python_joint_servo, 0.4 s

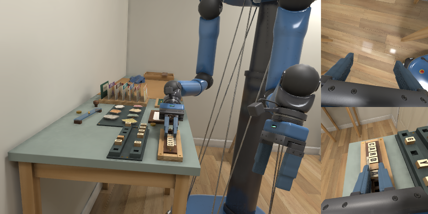R joints -26 -9 104 34 -51 137, 443 67 47, 43 69 -59, 85 -53 0, 21. L joints 39 3 113 7 -98 114, 429 460 85, 31 9 -95, -45 -87 -23, 94. Torso joints 707. Base. Camera 896 736 348, -50 -83 -25, -86 50 7
right.servo_j([-0.450, -0.163, 1.822, 0.594, -0.889, 2.384])
right.gripper.move(0.021)
left.servo_j([0.679, 0.055, 1.970, 0.131, -1.718, 1.998])
left.gripper.move(0.094)
torso.move(0.707)
base.move(0.000, 0.000, 0.000)

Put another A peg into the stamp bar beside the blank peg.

right.servo_j([-0.452, -0.160, 1.818, 0.585, -0.894, 2.391])
right.gripper.move(0.036)
